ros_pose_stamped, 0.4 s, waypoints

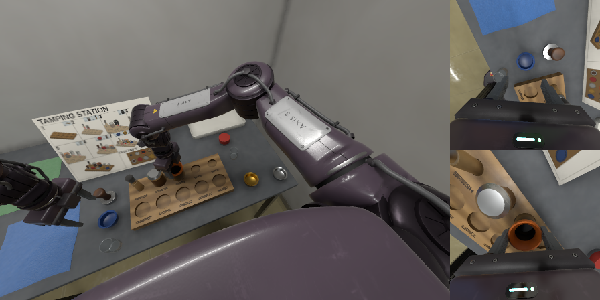R 488 67 91, 0 0 -100, 85 -53 0, 67. L 393 346 163, 0 0 -100, 94 -35 0, 70. Base. Camera 124 -23 658, 54 -21 -81, -36 -93 0
right_pose: {position: {x: 0.4876, y: 0.0670, z: 0.0914}, orientation: {x: 0.875, y: 0.484, z: 0.000, w: 0.000}}
right_gripper: {position: 0.0666}
left_pose: {position: {x: 0.3935, y: 0.3465, z: 0.1628}, orientation: {x: 0.820, y: 0.572, z: 0.000, w: 0.000}}
left_gripper: {position: 0.0697}
base: {forward: 0.0000, left: 0.0000, turn_left: 0.000}

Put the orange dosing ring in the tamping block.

right_pose: {position: {x: 0.4874, y: 0.0671, z: 0.0891}, orientation: {x: 0.876, y: 0.483, z: 0.001, w: 0.000}}
right_gripper: {position: 0.0796}
left_pose: {position: {x: 0.3941, y: 0.3461, z: 0.1625}, orientation: {x: 0.822, y: 0.570, z: 0.002, w: -0.001}}
base: {forward: -0.0005, left: 0.0000, turn_left: 0.000}
